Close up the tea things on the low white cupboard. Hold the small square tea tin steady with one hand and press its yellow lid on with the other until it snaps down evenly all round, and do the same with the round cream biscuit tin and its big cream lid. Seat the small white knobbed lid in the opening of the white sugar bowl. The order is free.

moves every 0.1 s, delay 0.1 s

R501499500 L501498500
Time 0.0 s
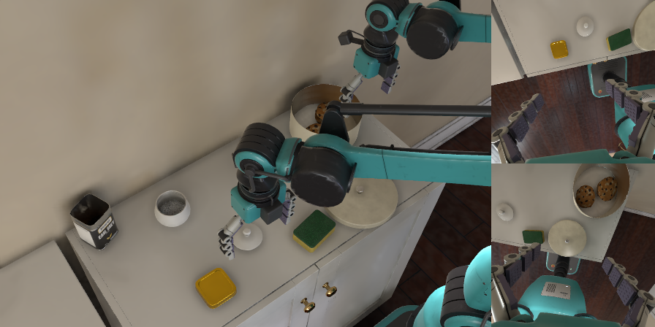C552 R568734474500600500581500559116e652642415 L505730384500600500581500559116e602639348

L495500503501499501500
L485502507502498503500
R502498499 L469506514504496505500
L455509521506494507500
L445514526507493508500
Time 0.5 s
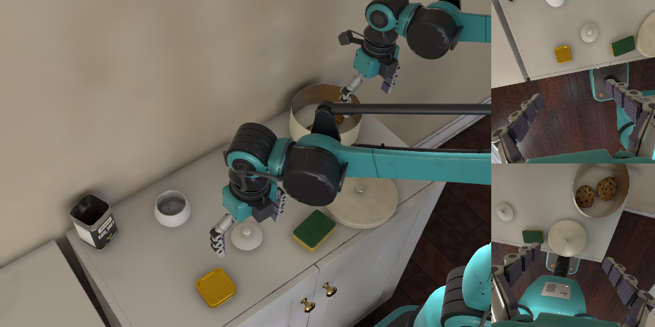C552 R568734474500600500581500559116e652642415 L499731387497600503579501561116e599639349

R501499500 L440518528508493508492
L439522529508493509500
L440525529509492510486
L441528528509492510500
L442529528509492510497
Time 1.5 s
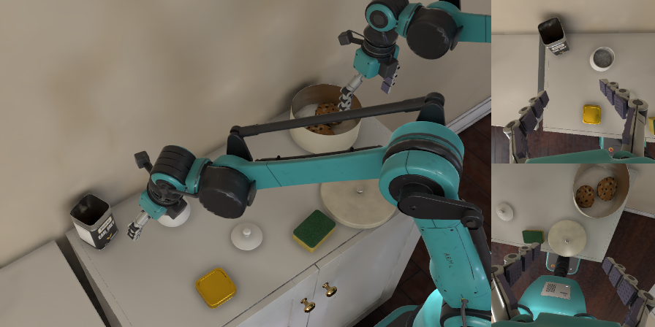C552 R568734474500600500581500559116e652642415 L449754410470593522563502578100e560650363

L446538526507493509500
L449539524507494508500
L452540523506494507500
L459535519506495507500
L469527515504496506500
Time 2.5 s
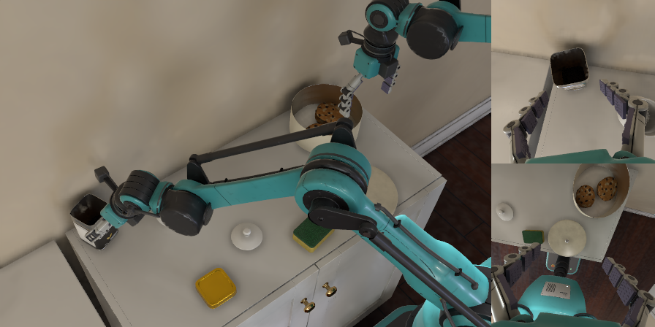C552 R568734474500600500581500559116e652642415 L420778424454584528552500585100e534673373

hold
hold
L502497500
L503496500
hold
L502496499
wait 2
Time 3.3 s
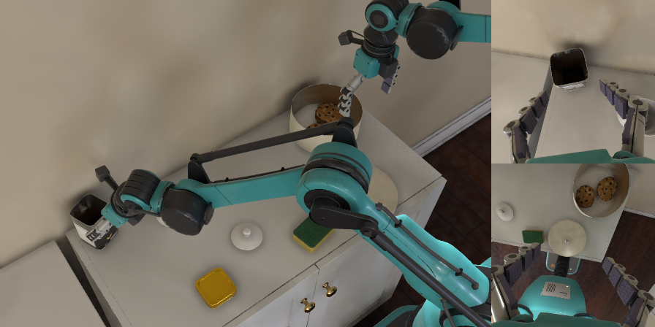C552 R568734474500600500581500559116e652642415 L421777424454584528552500585100e535673373

L501498500
hold
L498503502
L495510504
L490518507
L487524508
L485526509
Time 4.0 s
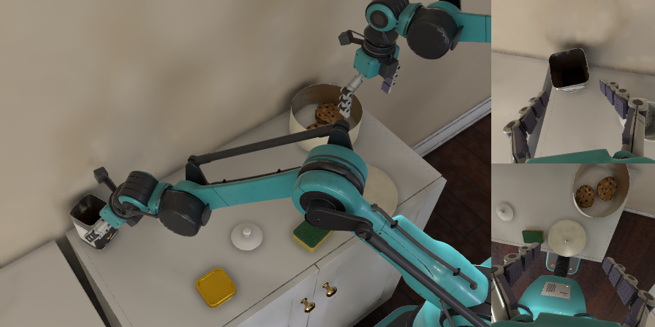C552 R568734474500600500581500559116e652642415 L419780425454584528552500585100e532676374

L485527510
L487523509
L490519507
L494511504
hold
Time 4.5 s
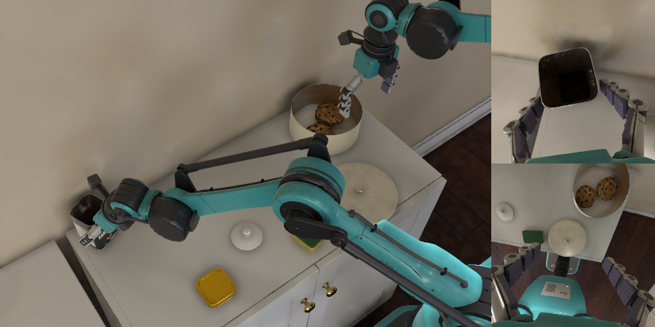C552 R568734475500600500581500559116e652642415 L412792429454584528552500585100e526687377

L500500501
hold
L501498500500500500466
hold
hold
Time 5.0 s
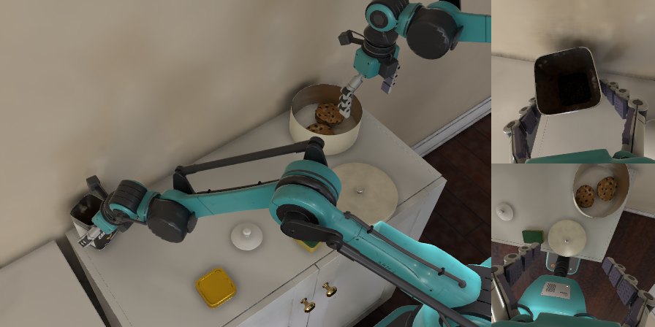C552 R568734474500600500581500559116e652642415 L411793429454584528552500585100e525689378

hold
hold
hold
L503495499
L507489496501499500490
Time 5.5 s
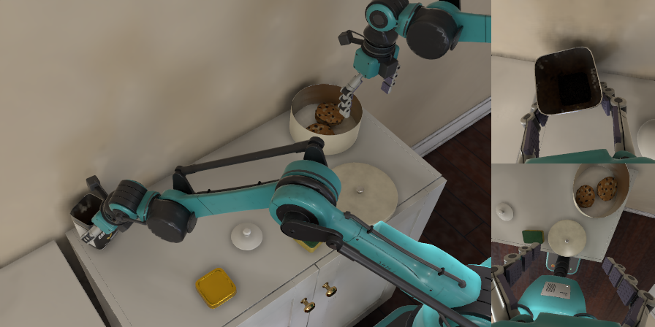C552 R568734474500600500581500559116e652642415 L411793429454584528552500585073e525689378

L515485490500497500500
L528486482500494501500
L539490475500491501500
L545494472500490500500
L546496470500489500500
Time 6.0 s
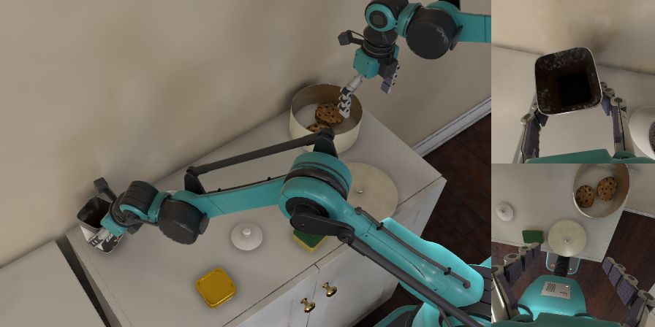C552 R568734474500600500581500559116e652642415 L419790424452584526547500588073e530681376

L546497470500489499500
L546497470500489500500
L546497471500489500500
L543498473500490500500
L536500477500492499500
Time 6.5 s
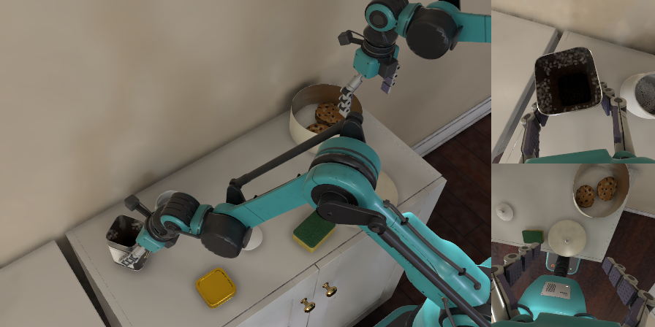C552 R568734474500600500581500559116e652642415 L437790412448583518533500594073e538669373

L526503483500494499500
L515507490
L508508495
L504506498
hold
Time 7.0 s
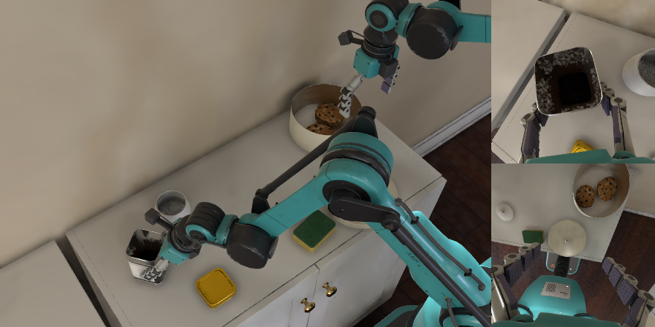C552 R568734474500600500581500559116e652642415 L447793405447584514525499597073e540666373

hold
hold
hold
R494502496501499502500 L501498500500500500527
R485506493503497504497
R471512486505494507500
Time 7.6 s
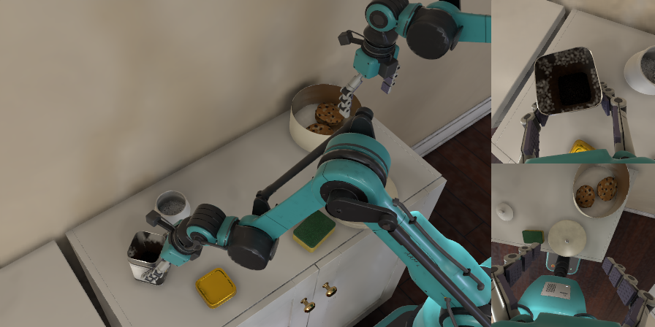C552 R568735474500600500581500559116e652642415 L447793405448584514525500597073e540666373

R460517481507491510494 L502496499
R451522477508490512500 L507488498
R446524475508489514500 L514477496
R443525474509488515500 L526464493
R443525473509488515500 L534457491499501500500
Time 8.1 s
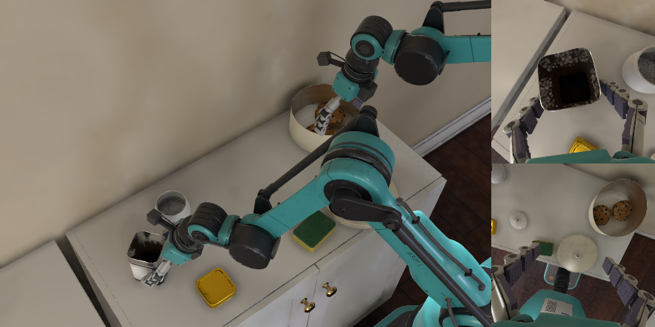C552 R551743467487599509573504568115e647643414 L449791405448584514525500597100e542664372

R442525472509488515495 L535466491497506496500
R442525472509488515492 L531480491494512492500
R441526473509488515500 L526495492492516489500
R441526473509488515500 L524503492491518487500
R442526473509487514500 L525507492491518486500
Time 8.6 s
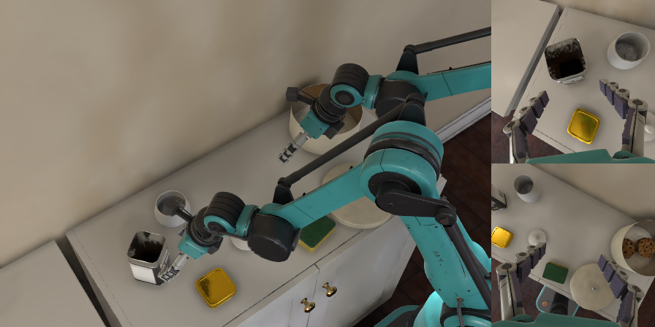C552 R526754456465592517559507580102e636647414 L461779401455588514535503593100e554653367

R442525473509487514500 L527507492491519486500
R442525473509488515500 L527508491491519486500
R442525473509488515497 L527508491491519486500
R442525472509488515500 L526508491491519486500
R443525473509488514500 L526508491491518486500
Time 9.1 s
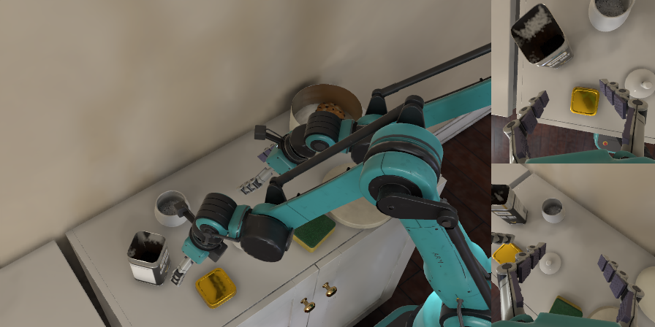C552 R501765445444580521543506590102e620657413 L472783398477597511560505580100e554653366

R448523475509489513500 L525507491491517487500
R454520478508490512500 L523506492492516488500
R466514483506492509500 L518504494493513490500
R478509488504495507500 L513502496495509493500
R489504494 L508501498497505496500
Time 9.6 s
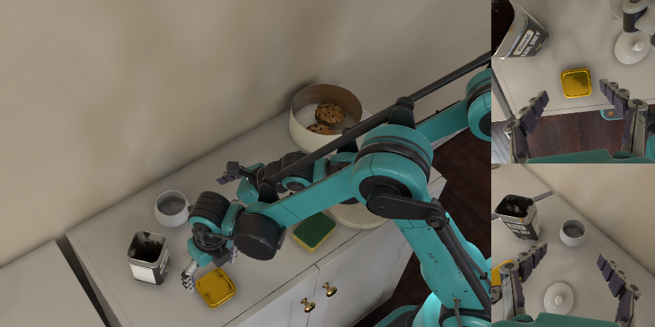C552 R480775435428567520528501596099e605670411 L481787394497600503578501562100e551655367

L505499499
hold
hold
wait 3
R502496500
hold
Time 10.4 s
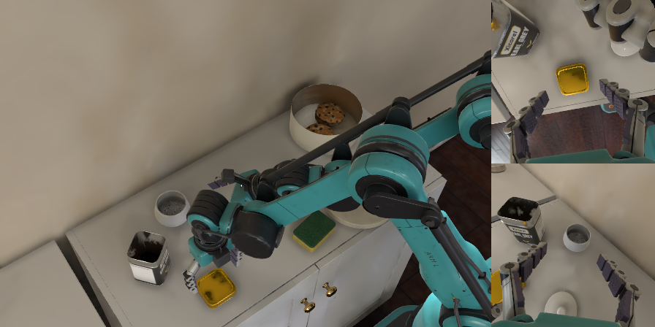C552 R477777433426564520526500597099e602673411 L483788394500600500581500559100e551656368

R502496500
hold
hold
L501508499
L501517499
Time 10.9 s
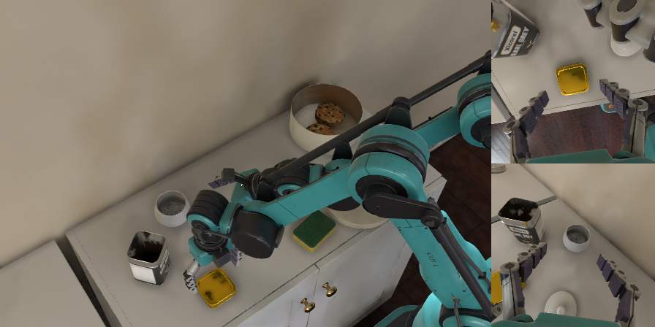C552 R477776434426564520526500597099e603672411 L483788394500600500581500559100e551656368

L501527499
L501532500
L501530500
L501525500
L501515499
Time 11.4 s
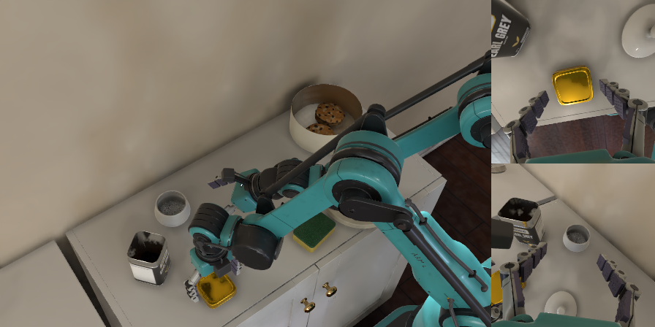C552 R477776434426564520526500597099e603672411 L483800394500600500581500559100e544662370

hold
hold
hold
L502498500500500500470
hold
hold
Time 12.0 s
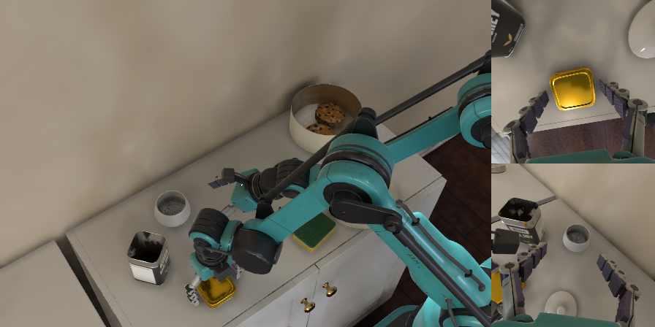C552 R477776434426564520526500597099e603672411 L483803393500600500581500559100e541665371

L501498500
hold
hold
L501496500
L501487500
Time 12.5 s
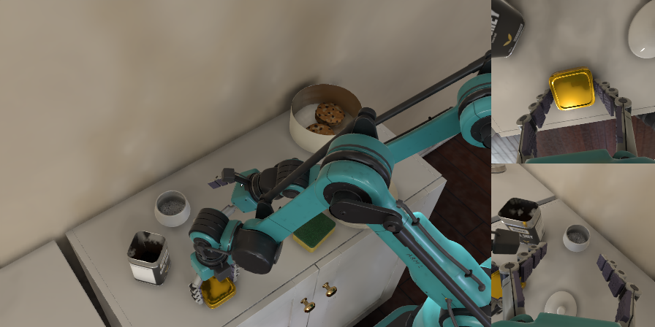C552 R477776434426564520526500597099e603672411 L483803394500600500581500559080e541665371

L501474500
L501456500
L502441500
L501431499
L498429498500499501500
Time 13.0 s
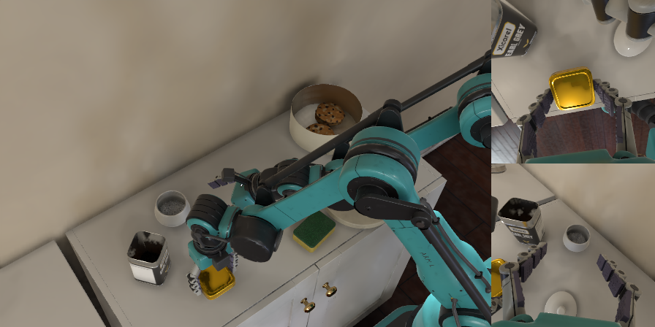C552 R477776434426564520526500597099e603672411 L483788394501600500581500559080e548658368

L486440494501494500500
R501500500 L472455490501487499500
R501510500500499500500 L458473491501481498500
R498521497 L450486495501478497500
R489526483 L448494502500476497500
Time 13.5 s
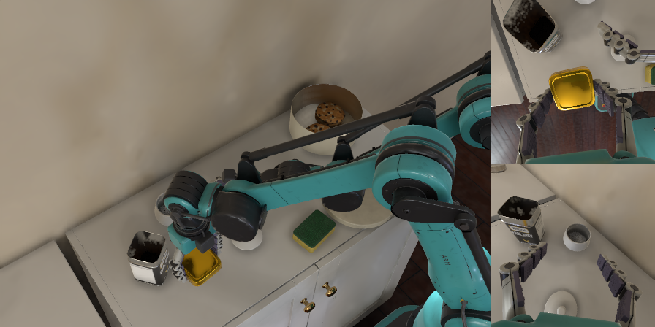C552 R477778433426564519525500597099e602673411 L473768391502600501571498570080e557651363

R478524467 L451497508500475497500
R469516451 L454498514500475497500
R464508444 L456498519501475497500
R463503442 L460498527501477497500
R462502445 L465500532501479498500
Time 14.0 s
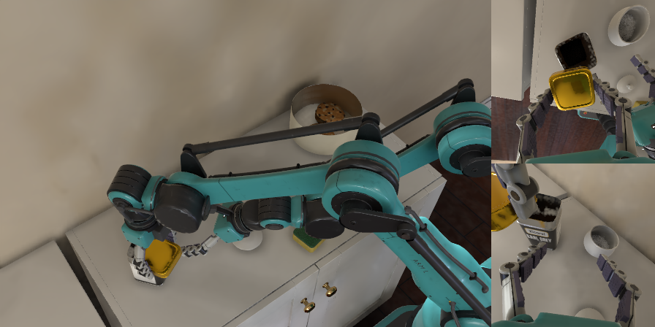C552 R466786418426564519525500597099e595683405 L452768396508600503542494591080e542662366

R463507459500500500500 L475505528501485499500
R464513475 L485510520501490500500
R469517490 L494509510
R476517499
R486511502
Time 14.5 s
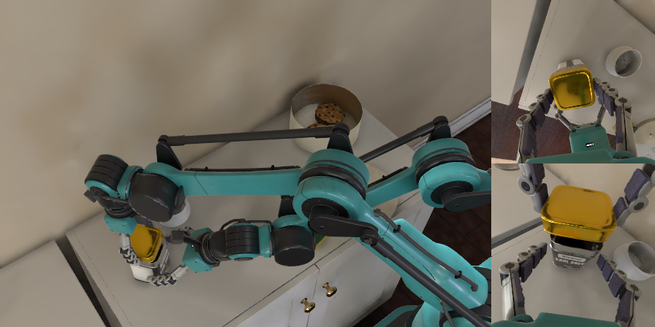C552 R451791405426565519525500597099e588697397 L443771405509599505525493597080e534672370

R494505502
hold
hold
hold
R501498500500500500467
hold
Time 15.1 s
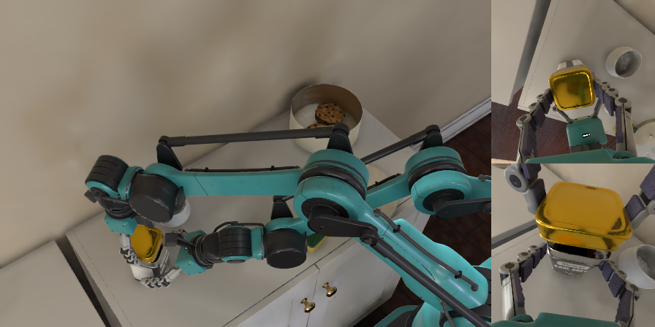C552 R448794405426564519525500597099e587703397 L443771405509599505525493597080e534673370

hold
R502498500
hold
hold
hold
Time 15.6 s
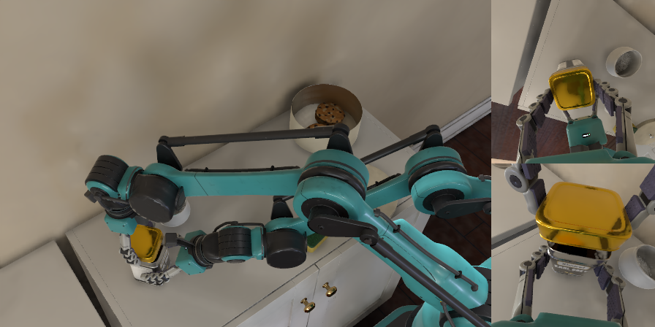C552 R448794405426564519525500597073e587703397 L443771405509599505525493597080e534673370

hold
R501498500500500500490 L502500500500500499500
L502502500499501499500
L502504500
L502504501
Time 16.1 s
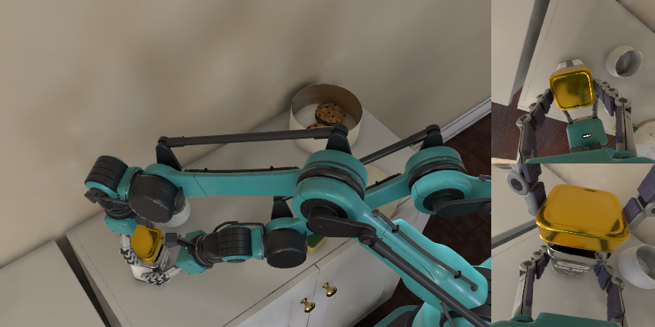C552 R448794405426564519525500597073e587703397 L444772405510599505525493597080e533673371

L502504500500500500500
L502503500
L502501500
L503499501
L506498503
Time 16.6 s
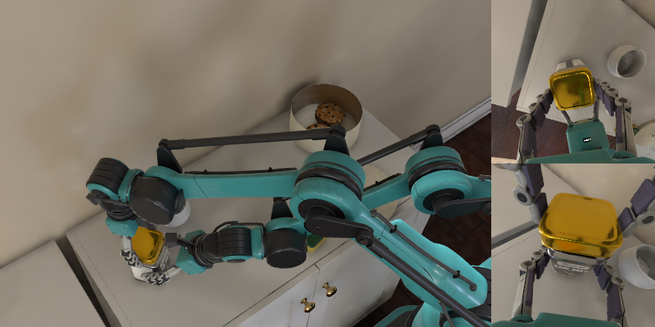C552 R448794405426564519525500597073e587703397 L444774405510599505525493596080e533674371

L507498504
L507499503499500502500
L505499502498500504500
R501498500 L505499501497500505500
L504500501497500506500
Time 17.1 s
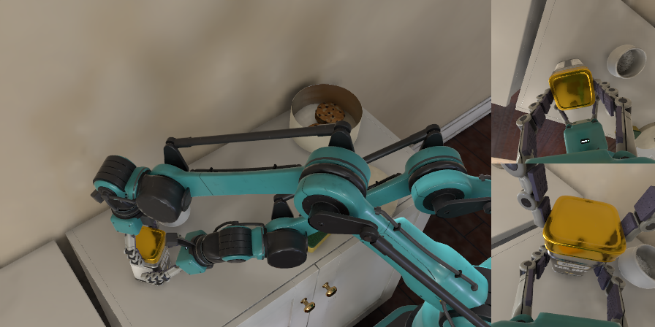C552 R448794405426564519525500597073e587703397 L445774406507600503526495597080e534672372

L503501501497500505500
L501501500
L500503499499500502500
L499505498
hold
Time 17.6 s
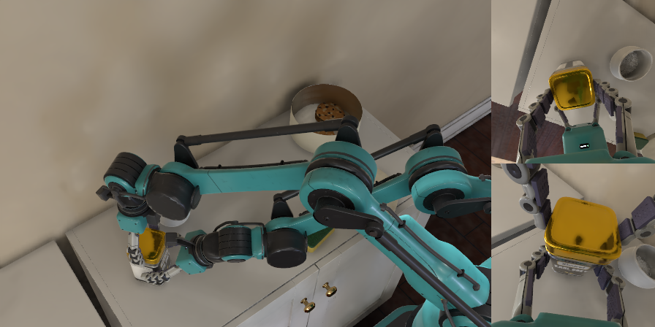C552 R448794405426565519525500597073e587703397 L445776406501600500526500597080e536670373

hold
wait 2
L501501500
L501504500
L501507500
L501506500
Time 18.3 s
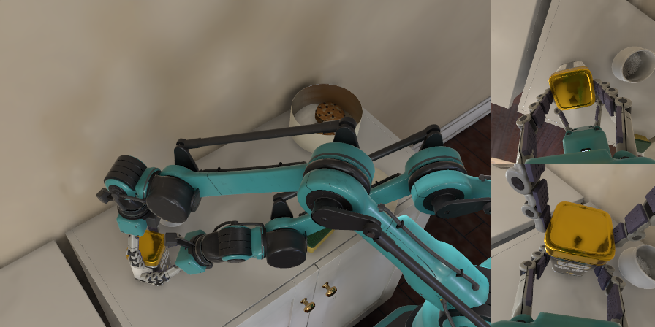C552 R448794405426565519525500597073e587703397 L445778406500600500526500597080e535671373

L501508500
L501509500
L501510500
L501511500
hold
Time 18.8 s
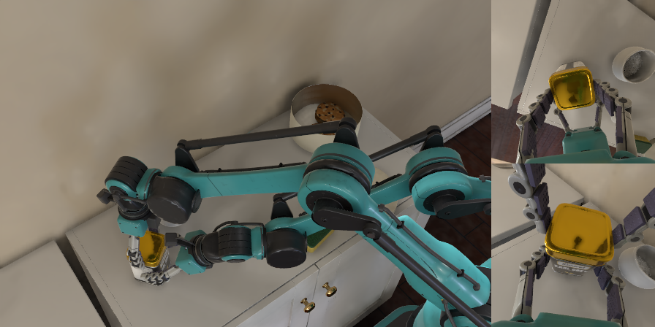C552 R448794405426565519525500597073e586704397 L445778406500600500526500597080e535672373

hold
R501498500500500500527 L501504499499500499519
L501499499
L501498499
R503497500 L501496500500500500500
R511490498
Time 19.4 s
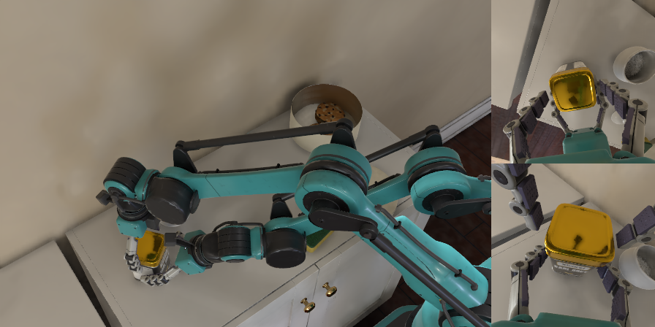C552 R447794405426565519525500597096e586704397 L445779406501600499526500597100e535672373

R520482495
R532472492 L502497500
R543465491 L501496500
R554466495 L501487499
R561471501 L504476500500500501491
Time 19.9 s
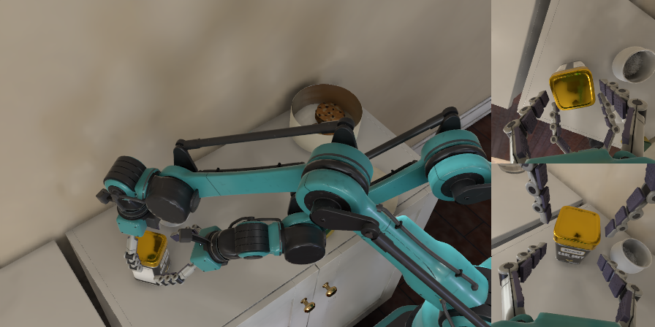C552 R458785403426564519525500597100e591691396 L445778406501600500526500597100e535672373

R566477507 L514469504500498502500
R568481511 L528470510500495503477
R569483512 L543482516500493504500
R569484513 L554497521500491506472
R569485513 L560509522501490506500
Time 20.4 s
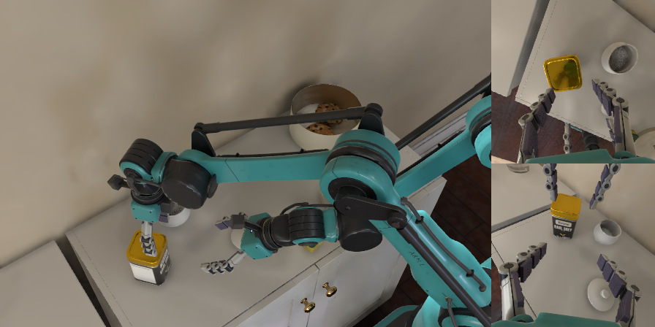C552 R485777406426564519525500597100e604670398 L454769410497600500520501598073e543663372

R569485514 L563513523501489506481
R569485514 L563514523501489506500
R569485513 L564514523501489506494
R568485513 L564514523501489506500
R568485513 L563514522501489506500
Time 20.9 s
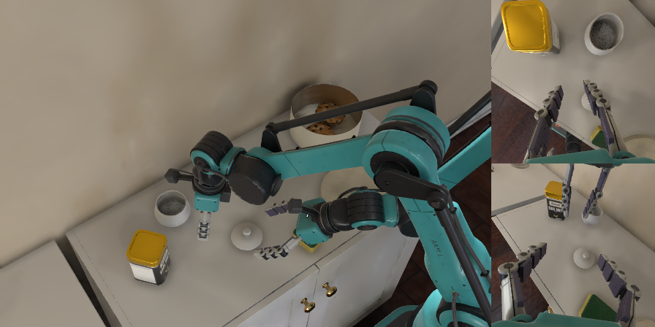C552 R514771412426564519525500597100e619656400 L480775419488599500505501600044e557654374

R564486513 L559513521500490505500
R558487511 L554512519500491505500
R545490508 L543509515500493503500
R531493506 L531506511501495502500
R517496503 L517503506501497501500
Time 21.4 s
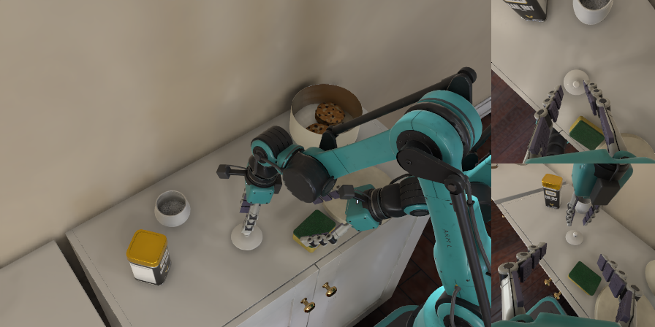C552 R537766416426564519525500597100e634647402 L502780427480598498491501600044e567651379

hold
R503498500
R502498500 L502498500
hold
hold
L499507500
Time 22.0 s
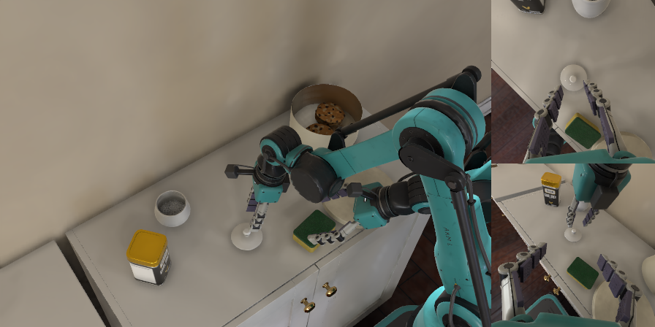C552 R540766417426565519525500597100e637646403 L505781428479598498489500599044e569650380

L497517500
L495527499
L494531499
L495529499
L496524499
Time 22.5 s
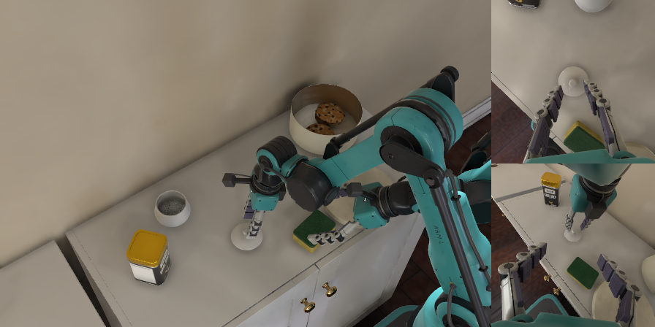C552 R540766417426565519525500597100e637646403 L503790428479598498489500599044e563655384

L498515499
hold
hold
hold
L501498500500500500465
hold
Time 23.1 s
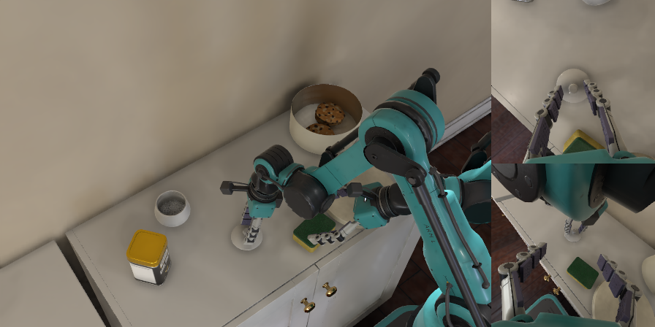C552 R540766417426565519525500597100e637646403 L501796428479598498489500599044e559659388

hold
hold
hold
hold
L502497500
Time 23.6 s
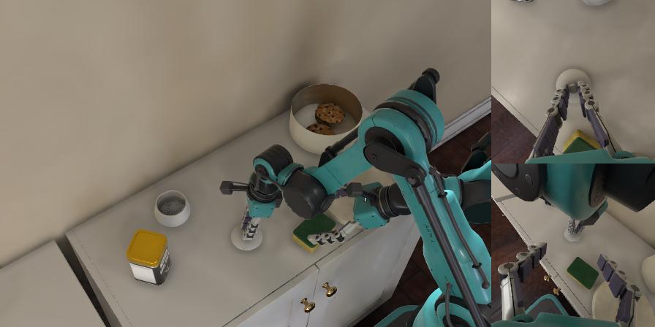C552 R540766417426565519525500597100e637646403 L501796428480598498490500599018e559659388

L502488500
L500477500
L492464503
L481458506500500502500
L465462511499500503500
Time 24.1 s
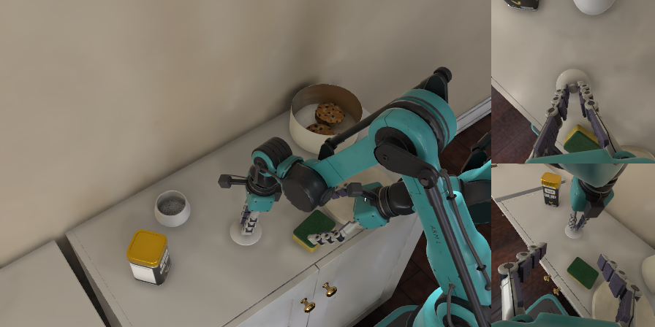C552 R540766417426565519525500597100e637646403 L500788429480598498489500599018e562656385

L452471516499500505500
L443478519499500505500
L440482520500500506500
L440483519500500506500
L441484519500501506500
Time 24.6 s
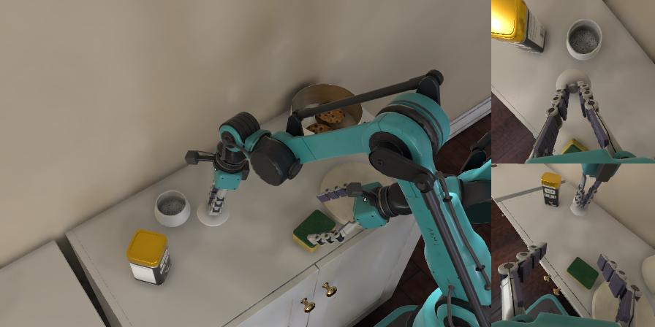C552 R540766417426565519525500597100e637646403 L479778436475597497489501599018e559657384

L443485518500501506500
L448488517500500505500
L461496513500500504500
L476504508
L489506504
